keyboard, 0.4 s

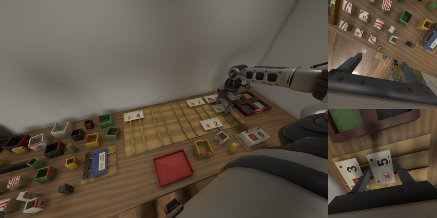R 331 462 482, 0 100 0, 29 0 -96, 71. L -401 333 -20, 0 100 0, 86 0 52, 110. Base. Head -31 45. Camera 486, 0 71 71, 100 0 0

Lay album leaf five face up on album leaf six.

R> r2 x17
